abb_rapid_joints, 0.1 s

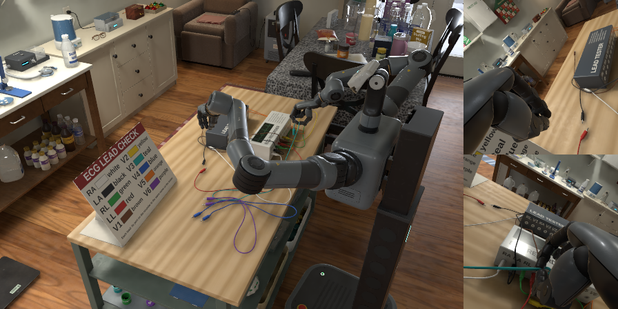R joints 53 135 -56 143 -80 25 -144, 405 -229 182, 12 20 -97, 99 6 13, 0, tips 18 38 107, 24 49 108, 6 45 64, -14 43 56. L joints 86 81 -67 116 85 -51 30, 618 140 290, 16 -10 -98, -84 51 -19, 0, tips 16 -41 122, 24 -52 125, 6 -51 125, -13 -52 121. Torso joints 571. Base. Camera -229 1270 1129, 45 -69 -57, -84 -55 0
T_ROB_R: MoveAbsJ [53.0,135.0,-56.0,143.5,-79.5,24.8,-144.1], vmax, fine, tool0;
T_ROB_R: g_MoveTo 0.0;
T_ROB_R: Set_thumb [17.7,37.9,107.4];
T_ROB_R: Set_index [24.2,49.5,108.3];
T_ROB_R: Set_middle [5.6,45.0,63.5];
T_ROB_R: Set_ring [-13.6,43.4,56.2];
T_ROB_L: MoveAbsJ [85.6,80.8,-66.9,115.6,85.3,-50.9,30.3], vmax, fine, tool0;
T_ROB_L: g_MoveTo 0.0;
T_ROB_L: Set_thumb [15.7,-41.3,122.3];
T_ROB_L: Set_index [23.9,-51.7,124.9];
T_ROB_L: Set_middle [5.6,-51.1,124.6];
T_ROB_L: Set_ring [-13.0,-51.7,121.0];
Set_torso [570.5];
Set_base [0.0,0.0,0.0];

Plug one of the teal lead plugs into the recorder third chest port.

T_ROB_R: MoveAbsJ [41.0,131.3,-38.6,143.7,-82.5,26.0,-135.4], vmax, fine, tool0;
T_ROB_R: Set_thumb [18.7,47.1,103.3];
T_ROB_R: Set_index [23.3,41.4,103.4];
T_ROB_R: Set_middle [5.6,45.1,63.6];
T_ROB_R: Set_ring [-13.4,42.8,56.5];
T_ROB_L: MoveAbsJ [85.5,80.8,-67.0,115.6,85.2,-50.8,30.3], vmax, fine, tool0;
T_ROB_L: Set_thumb [15.7,-42.4,121.4];
T_ROB_L: Set_index [23.9,-50.1,124.4];
T_ROB_L: Set_middle [5.6,-50.6,123.7];
T_ROB_L: Set_ring [-12.6,-51.7,121.0];
Set_torso [571.3];
